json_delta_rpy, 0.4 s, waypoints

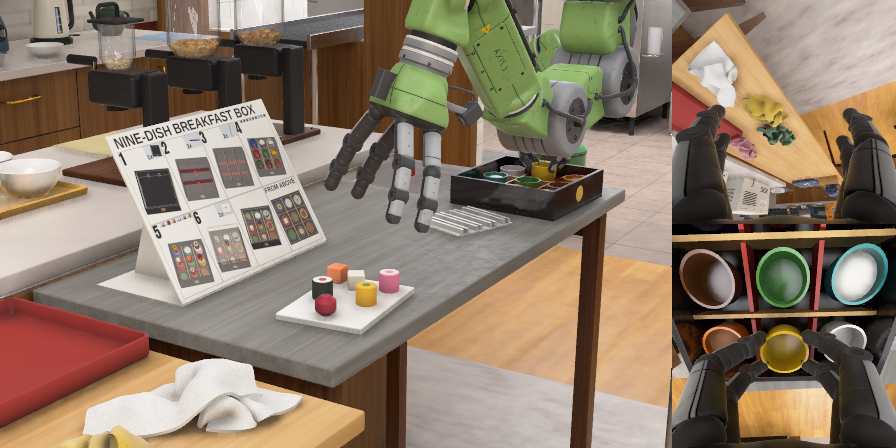R 251 -683 66, 0 0 -100, 95 -31 0, 37, tips 18 -26 146, 18 27 146, -18 27 147, -18 -26 147. L 254 632 323, 27 26 -93, -69 72 0, 126, tips 18 74 147, 18 -74 147, -18 -74 147, -18 74 147. Base. Camera -78 1765 642, 30 -91 -28, -95 -32 0

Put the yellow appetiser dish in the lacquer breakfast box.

{"right": {"position": {"x": 0.0, "y": 0.2, "z": -18.8}, "rotation": {"roll": -0.3, "pitch": -0.2, "yaw": 0.0}, "grip": 0.17, "thumb": {"thumb_x": -0.2, "thumb_y": 6.0, "thumb_z": -1.7}, "index": {"index_x": 0.0, "index_y": -7.9, "index_z": -2.1}, "middle": {"middle_x": 0.0, "middle_y": -8.7, "middle_z": -2.2}, "ring": {"ring_x": 0.0, "ring_y": 8.1, "ring_z": -2.1}}, "left": {"position": {"x": 0.0, "y": 0.1, "z": 0.0}, "rotation": {"roll": -0.1, "pitch": 0.0, "yaw": 0.0}}, "base": {"forward": 0.0, "left": -0.1, "turn_left": 0.0}}
